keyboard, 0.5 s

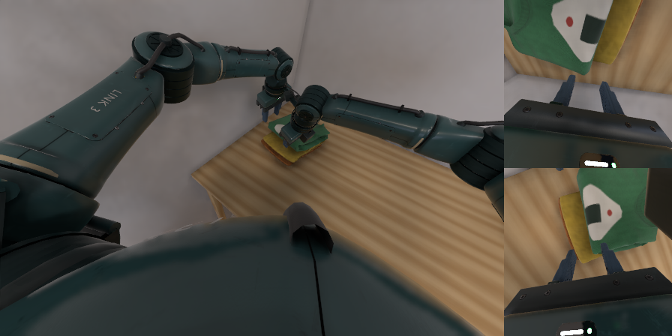R 140 401 431, 2 91 42, 80 -27 54, 47. L 73 391 556, 0 96 27, -80 16 -57, 46. Base. Head 14 53. Camera 1278, 0 79 61, 100 0 0

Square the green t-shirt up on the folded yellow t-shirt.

R> a1 f11 w11 k4 j6 x3 L> a6 f20 s5 k2 e1 j2 x3
